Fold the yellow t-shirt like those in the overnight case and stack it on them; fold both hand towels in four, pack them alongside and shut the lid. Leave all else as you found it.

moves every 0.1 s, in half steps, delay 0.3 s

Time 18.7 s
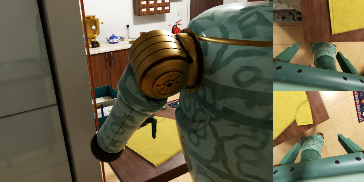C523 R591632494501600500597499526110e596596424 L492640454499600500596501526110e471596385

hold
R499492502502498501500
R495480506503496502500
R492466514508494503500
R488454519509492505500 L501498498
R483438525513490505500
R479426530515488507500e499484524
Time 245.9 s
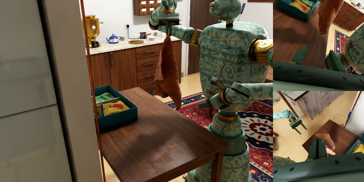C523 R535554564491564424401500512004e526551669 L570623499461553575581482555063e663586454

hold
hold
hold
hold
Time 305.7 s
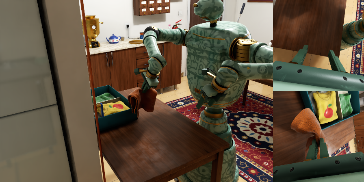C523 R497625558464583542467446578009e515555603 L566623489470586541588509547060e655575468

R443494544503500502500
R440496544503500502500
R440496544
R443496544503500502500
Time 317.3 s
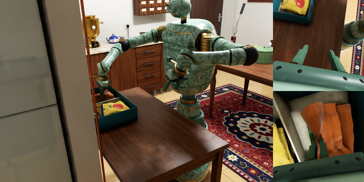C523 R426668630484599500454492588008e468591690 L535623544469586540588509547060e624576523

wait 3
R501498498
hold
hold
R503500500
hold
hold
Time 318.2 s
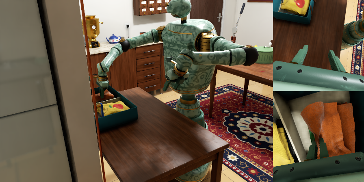C523 R426668629485599500454493589008e468591689 L535623544469586540588509547060e624576523

R500498500
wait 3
R502506501494500498500
R500514503492498497500
R499518504491498495500
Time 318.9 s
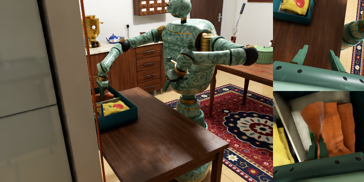C523 R426668629485599500454493589008e468591689 L535623544469586540588509547060e624576523

R499518502491500495510
R502510497494500498508
R505502494498500499514
R506498492
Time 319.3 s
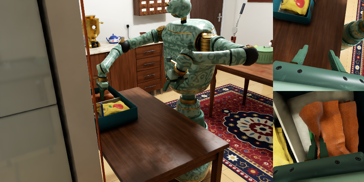C523 R426671630487599494454499589018e468594691 L535623544469586540588509547060e624576523

R505496491
R504476495
R501452498
R499440502
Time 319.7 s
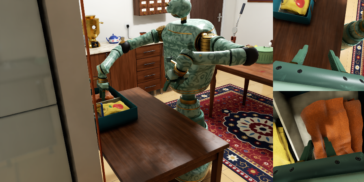C523 R427672628488599493454500589032e468594690 L535623544469586540588509547060e624576523

R500440503
R502440507e491460518
R505440514
R505440517
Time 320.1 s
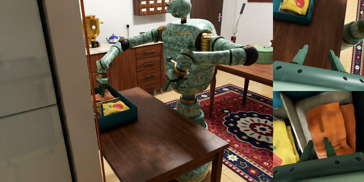C523 R427660628488599493454500589032e467588693 L535623544469586540588509547060e624576523

R505440519
R505440519
R505440517
R503440515
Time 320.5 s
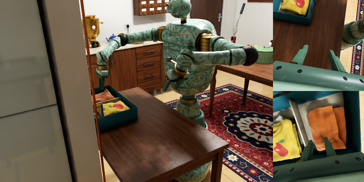C523 R428647631487599493454500589032e465580699 L535623544469586540588509547060e624576523

R503444515
R503466510
R502488504
hold
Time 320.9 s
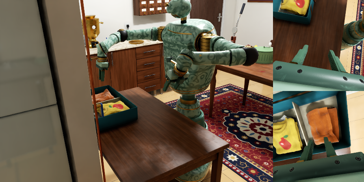C523 R429634634488599493454500589032e465573704 L535623544469586540588509547060e624576523

hold
R493508502498498499503
R485516503497498500508
R473526505496500499500
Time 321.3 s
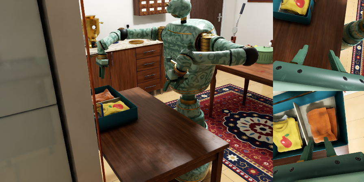C523 R429633635488599493454500589032e465572704 L535623544469586540588509547060e624576523

R465536506494500498507
R458546505490498497500
R452552506488498499508
R448556508488498499500
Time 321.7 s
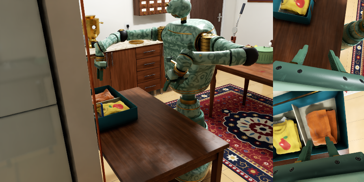C523 R423638636489599490453504588047e465577704 L535623544469586540588509547060e624576523

R448554505488498499505
R454546504490498497500
R463538504491500498500
R472528503494500501500
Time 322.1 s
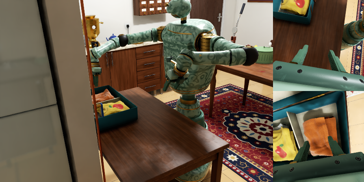C523 R412650637492598482452512587060e466586699 L535623544469586540588509547060e624576523

R480520502496500502500
R490510503497500500500
R497502500499500502503
R500498500
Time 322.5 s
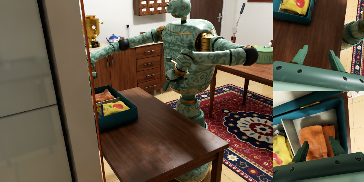C523 R406657638493597477452517586060e467591693 L535623544469586540588509547060e624576523

R500498503500500500500
hold
hold
R500506500
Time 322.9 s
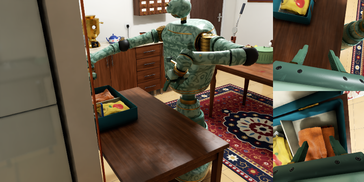C523 R405658638493597476451517586063e467591693 L535623544469586540588509547060e624576523

R500514500
R500522500
R502528501
R502538501
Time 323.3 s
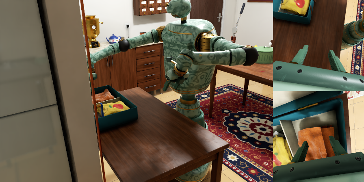C523 R405659638493597476451517586063e468592692 L535623544469586540588509547060e624576523

R499542502
R500540500
R500532500
R499524502
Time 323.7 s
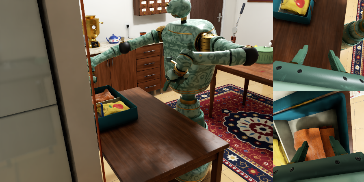C523 R405667638493597476451518586063e470596687 L535623544469586540588509547060e624576523

R500518503e516506460
R502508501500500500497e511502473
hold
hold
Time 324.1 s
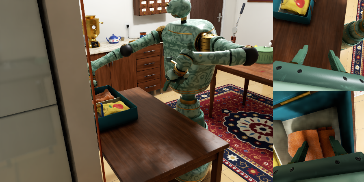C523 R405673639493597476451518586063e473599679 L535623544469586540588509547060e624576523

hold
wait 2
R500500500500500500503
hold
R500500500500500500497
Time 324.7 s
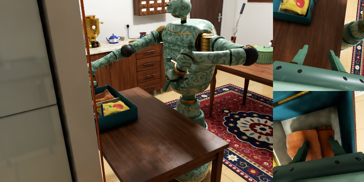C523 R405673639493597476451518586060e473599678 L535623544469586540588509547060e624576523

hold
hold
hold
hold
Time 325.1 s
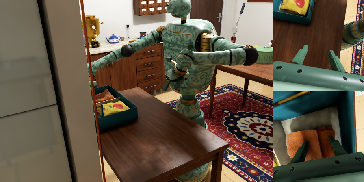C523 R405674639493597476451518586060e473599677 L535623544469586540588509547060e624576523

hold
R499498502500500500503
hold
hold
R500500500500500500497
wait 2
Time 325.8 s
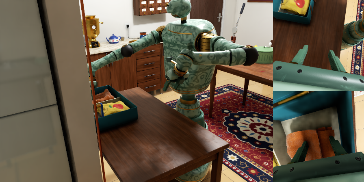C523 R405673639493597476451518586063e473599677 L535623544469586540588509547060e624576523

hold
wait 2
R500502503500500500497
R499506507502500501490
R498504509
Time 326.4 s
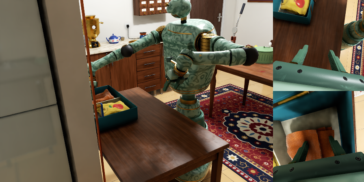C523 R405674639493597476451518586060e474599677 L535623544469586540588509547060e624576523

R498502509500500500494
hold
R500500503500500500494
R500498503
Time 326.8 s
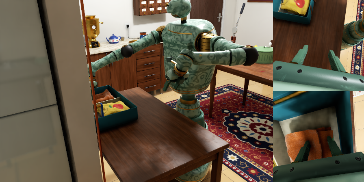C523 R405674640493597477451517586044e473599678 L535623544469586540588509547060e624576523

R498498506500500500492
R498498506
R498500506e498492499
Re500492497
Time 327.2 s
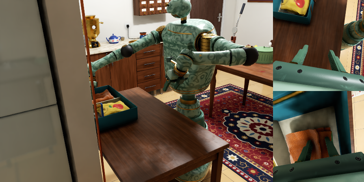C523 R405674641493597477451517586031e473599678 L535623544469586540588509547060e624576523

hold
R500500500
R500500500500500500503
hold
hold
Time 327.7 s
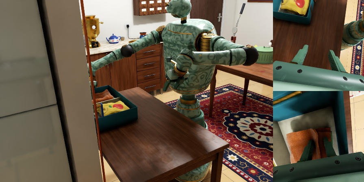C523 R404674641493597476451517586031e473599678 L535623544469586540588509547060e624576523

R500500500500500500497
hold
hold
hold
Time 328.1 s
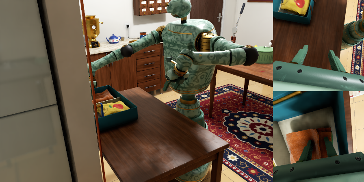C523 R404674641493597476451517586031e473599678 L535623544469586540588509547060e624576523

hold
R500490500e490498525
R500480500500500500503e479494552
R500468503e477486558
R503460502500500500507
R508446499
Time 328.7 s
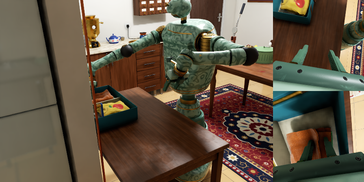C523 R404673641493597476451517586031e471598684 L535623544469586540588509547060e624576523

R514438495500500500510
R518438496
R522440494498500499507
R522446494
